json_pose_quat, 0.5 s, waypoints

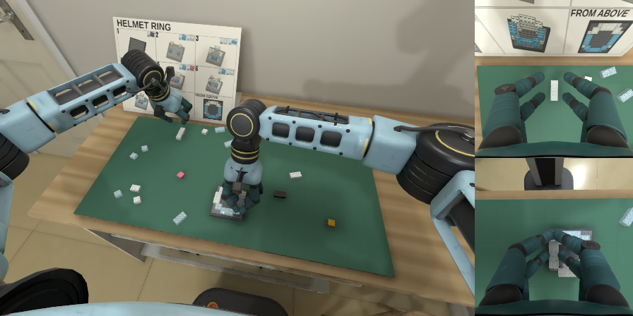R 353 46 857, -37 -1 -93, 1 100 -1, 0, tips 19 -7 131, 19 6 130, -19 14 131, -19 -15 131. L 602 291 882, 38 -1 -93, -2 -100 0, 27, tips 19 22 131, 19 -21 131, -19 -22 131, -19 22 131. Base. Head 10 53. Camera 127 14 1354, 58 10 -80, 17 -98 0
{"right": {"position": [0.353, 0.046, 0.857], "rotation": [0.189, -0.006, -0.982, 0.004], "gripper": 0.000, "thumb": [0.019, -0.007, 0.131], "index": [0.019, 0.006, 0.130], "middle": [-0.019, 0.014, 0.131], "ring": [-0.019, -0.015, 0.131]}, "left": {"position": [0.602, 0.291, 0.882], "rotation": [0.003, 0.981, -0.011, 0.193], "gripper": 0.027, "thumb": [0.019, 0.022, 0.131], "index": [0.019, -0.021, 0.131], "middle": [-0.019, -0.022, 0.131], "ring": [-0.019, 0.022, 0.131]}, "base": [0.000, 0.000, 0.000], "head": [0.175, 0.932]}

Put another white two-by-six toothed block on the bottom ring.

{"right": {"gripper": 0.027, "thumb": [0.019, -0.022, 0.131], "index": [0.019, 0.022, 0.131], "middle": [-0.019, 0.021, 0.131], "ring": [-0.019, -0.022, 0.131]}, "left": {"position": [0.603, 0.291, 0.882], "index": [0.019, -0.022, 0.131]}, "head": [0.177, 0.932]}
